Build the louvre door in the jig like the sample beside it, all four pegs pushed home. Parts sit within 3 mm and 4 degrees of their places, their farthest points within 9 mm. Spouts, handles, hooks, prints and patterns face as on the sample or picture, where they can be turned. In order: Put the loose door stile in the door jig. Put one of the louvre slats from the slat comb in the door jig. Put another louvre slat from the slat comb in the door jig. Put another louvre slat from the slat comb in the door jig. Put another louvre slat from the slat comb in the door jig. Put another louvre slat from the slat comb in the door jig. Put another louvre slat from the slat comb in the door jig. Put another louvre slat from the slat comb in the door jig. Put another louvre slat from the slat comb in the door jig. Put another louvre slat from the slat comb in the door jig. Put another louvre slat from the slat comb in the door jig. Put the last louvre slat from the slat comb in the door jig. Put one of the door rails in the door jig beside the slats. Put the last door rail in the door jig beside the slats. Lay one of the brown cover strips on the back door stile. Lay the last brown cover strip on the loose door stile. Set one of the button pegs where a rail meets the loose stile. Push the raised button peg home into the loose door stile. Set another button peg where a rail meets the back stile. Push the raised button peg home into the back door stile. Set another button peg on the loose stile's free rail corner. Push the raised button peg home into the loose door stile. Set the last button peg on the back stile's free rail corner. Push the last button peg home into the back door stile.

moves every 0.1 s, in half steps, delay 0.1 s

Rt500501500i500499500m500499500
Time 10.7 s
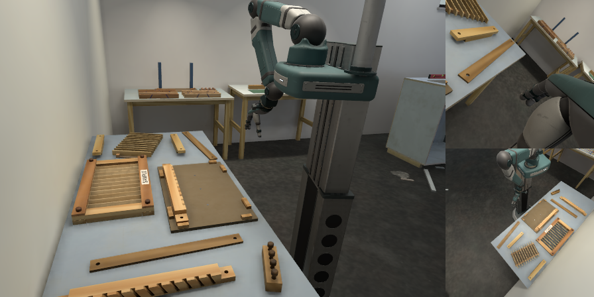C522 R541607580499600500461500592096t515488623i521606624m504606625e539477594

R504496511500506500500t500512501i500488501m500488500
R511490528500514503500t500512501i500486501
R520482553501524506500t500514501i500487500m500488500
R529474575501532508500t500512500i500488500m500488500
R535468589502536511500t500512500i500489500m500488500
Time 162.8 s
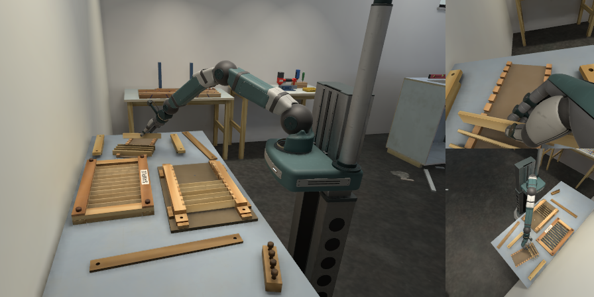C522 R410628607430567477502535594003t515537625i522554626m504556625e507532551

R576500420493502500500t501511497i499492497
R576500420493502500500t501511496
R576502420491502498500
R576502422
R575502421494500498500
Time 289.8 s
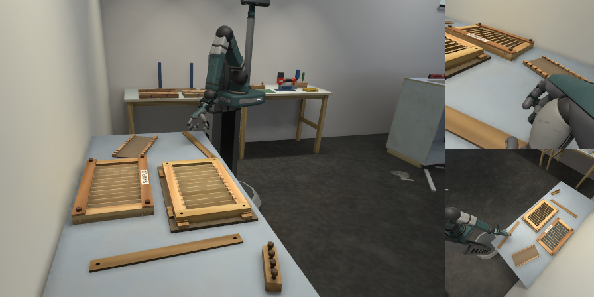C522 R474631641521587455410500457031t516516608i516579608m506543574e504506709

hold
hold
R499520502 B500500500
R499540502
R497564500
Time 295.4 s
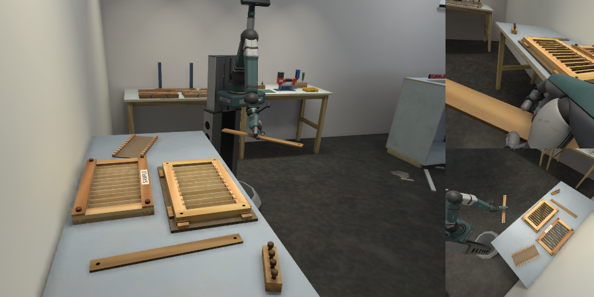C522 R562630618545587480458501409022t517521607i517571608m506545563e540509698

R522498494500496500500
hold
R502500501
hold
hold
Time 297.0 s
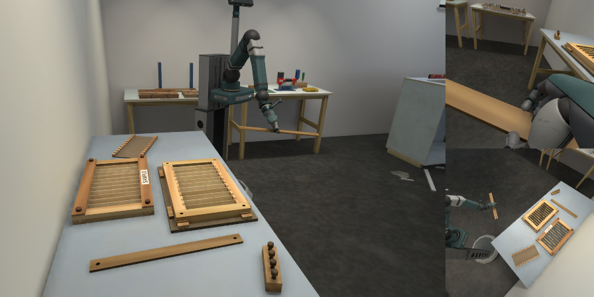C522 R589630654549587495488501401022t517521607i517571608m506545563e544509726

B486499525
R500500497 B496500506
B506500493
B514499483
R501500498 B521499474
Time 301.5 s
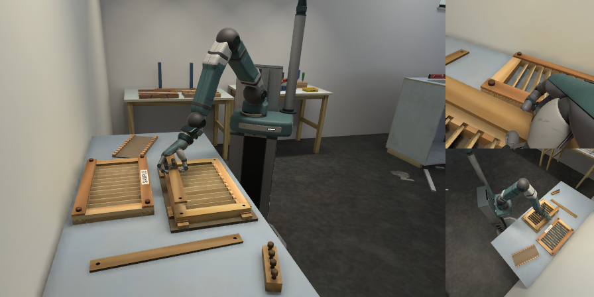C522 R459630506515587453404501472022t518521607i517571608m506545563e506509575

hold
hold
hold
hold
R500510500
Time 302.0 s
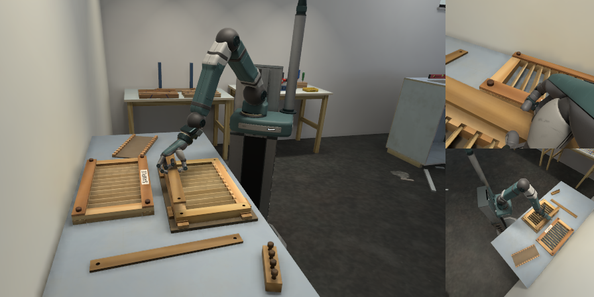C522 R458630507515587453404501473022t518521607i517571608m506545563e506509576

R501522498500498503500
R501534496501496506500
R501538496501494506500
R501534498
R501522498500498503500
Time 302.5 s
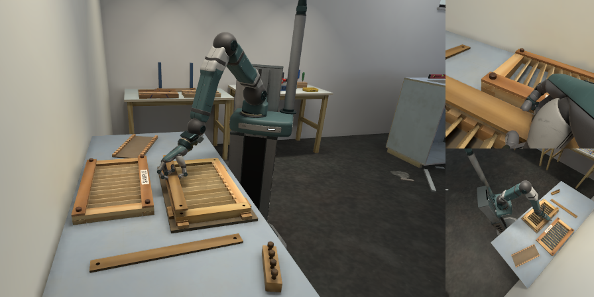C522 R459638506513588454405498470022t518521607i517571608m506545563e503515571

R500510497t499510496i501491497
R500504500t499506497i501494498
Rt499505498i501495499
hold
hold
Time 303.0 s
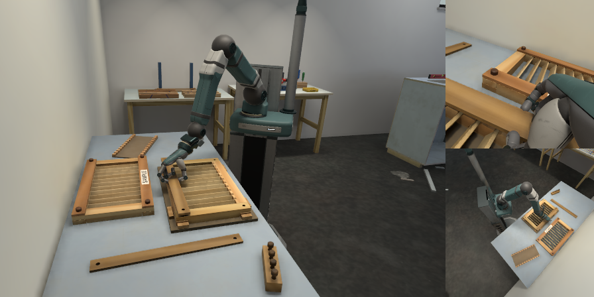C522 R459639506513588454405498469022t517522606i517572608m506545563e502516570

R500506500498502499500
R500514500498504496500
R500512500
R499506502
hold
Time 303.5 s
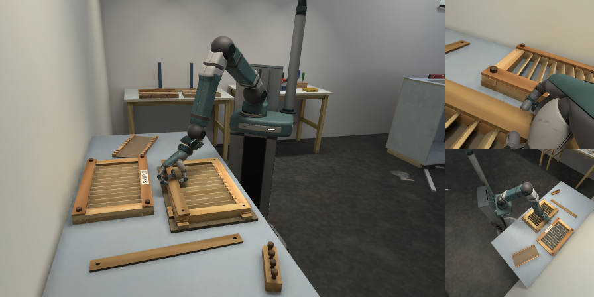C522 R459641506514587453404499471022t517522606i517572608m506545563e501517570

hold
R500500500500502497500
R500498500499504494500
R500498500
hold
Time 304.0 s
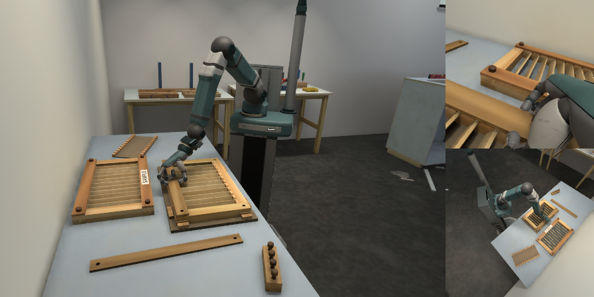C522 R459641506515587452404501473022t517522606i517572608m506545563e501517570

R500500500501500498500
hold
hold
R500500500t500504499i500496499
Rt500501500i500498500
Rt500499500i500501500
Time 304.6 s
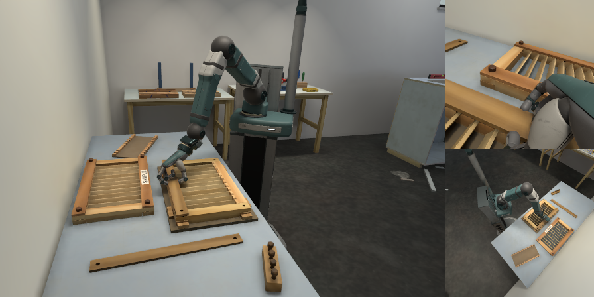C522 R459641506515587453404502473022t517522606i517572608m506545563e501517570

Rt499497500i500503500
Rt499495500i500505499
Rt499494501i499506499m500499505
Rt499497500i499504499m500499506
Rt500499500i500501500m500500506
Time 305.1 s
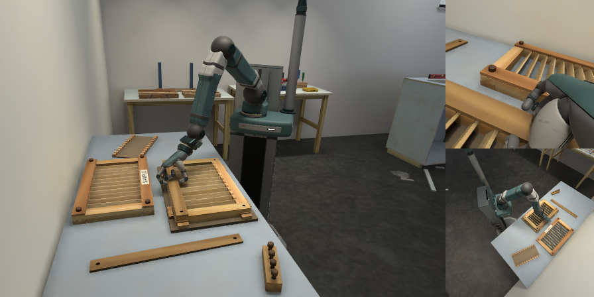C522 R459641506515587453404502473031t516516607i516578608m506544565e501517570

R500498500m500500506
R500482500m500500505
R504468498500498500500m500499504
R521464486504490505500m500500502
R540474470506480509500
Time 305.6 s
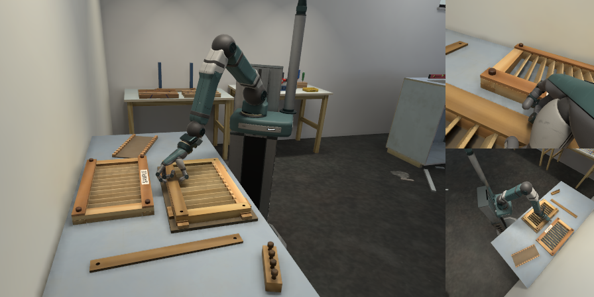C522 R459637505515587453404502472031t516515607i516578608m506543573e504514572

R557484458509470512500
R566494452509466514500
R570498450509464514500
R571500449509466514500
R571498449509466514500
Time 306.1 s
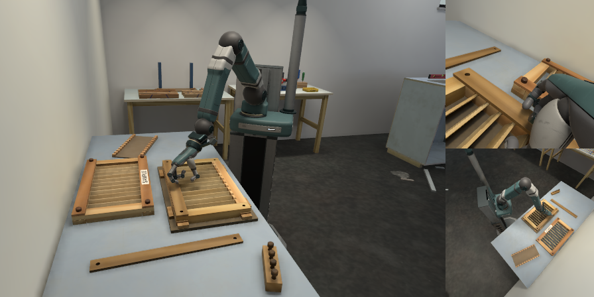C522 R476635494516593466417493444031t516515607i516578608m506544574e512512567

R573498450506466515500
R573498450505464516500
R574500448505464516500
R574500448508466516500
R574500448506466515500
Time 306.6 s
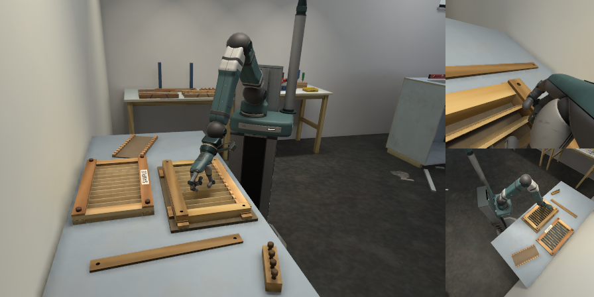C522 R493635482511596476440487421031t516515607i516578608m506544574e520514562

R576498450505466516500
R576498450504466518500
R576498450504466518500
R577500451504466518500
R577500451504466518500
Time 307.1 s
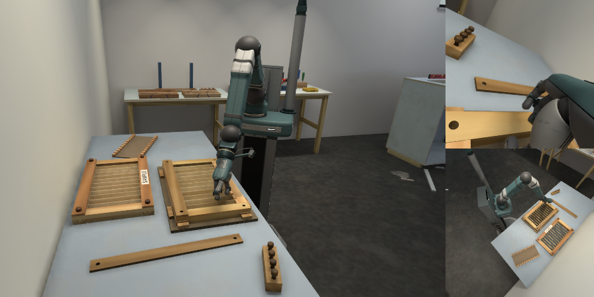C522 R510634471503598482465484408031t516515607i516578608m506544574e528516557

R579498449501466518500
R579500449501466518500
R579500449501466518500
R579500449501466518500
R579500449501466518500
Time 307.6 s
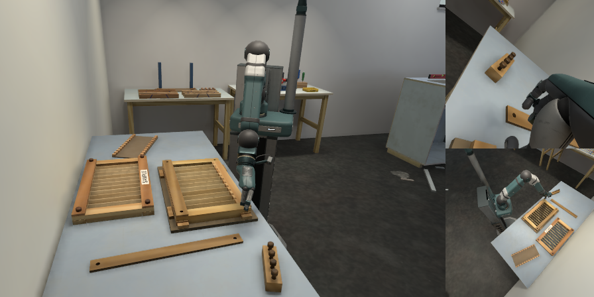C522 R531634456490598483501483401031t516515607i516578608m506544574e537521551

R580500448500466520500
R581500449498468519500
R583500450498468519500
R583498450498468519500
R583500447497466520500
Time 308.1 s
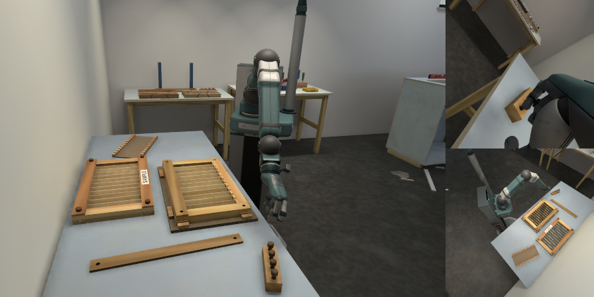C522 R548634445480596479529486405031t516515607i516578608m506544574e546529546

R583500447497466520500
R586502447497468520500
R587500448495468519500
R587502448494468521500
R586500447494468521500
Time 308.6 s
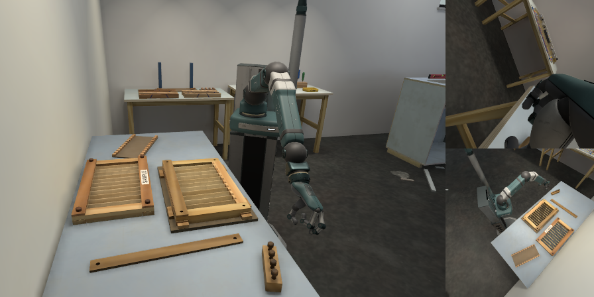C522 R569634430470590470557492418031t516515607i516578608m506544574e556541541

R583502447494470521500
R576500452494472518500
R559500465495478514500
R540498477496486509500
R520500490
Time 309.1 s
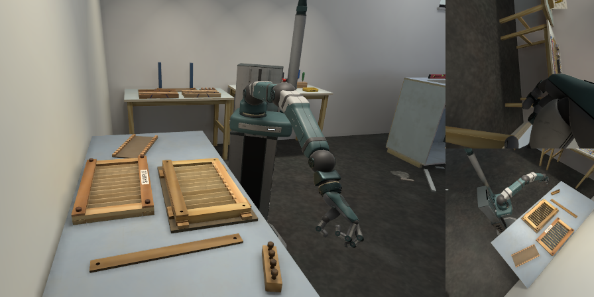C522 R588634418464583458576500435031t516515607i516578608m506544574e563559538

R508500496499498502500
hold
hold
B500500499
B500500493
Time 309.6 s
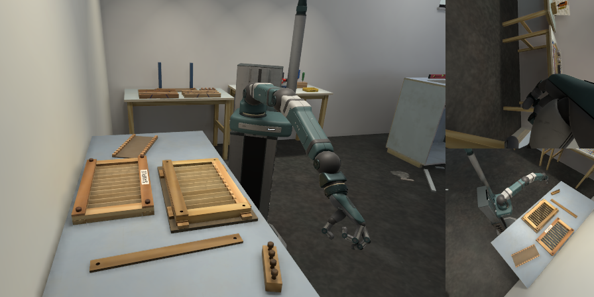C522 R589634418464583457577500436031t516515607i516578608m506544574e564561538

B501500480
R497500500 B502500464
R496500499 B503500450
R496500499 B503500439
B504500430
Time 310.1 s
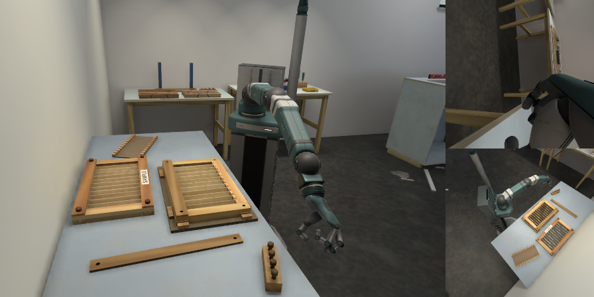C522 R559634413459583462567500426031t516515607i516578608m506544574e550560535

R497500500 B504500424
B504500422
B504500422
B504500426
B504500433
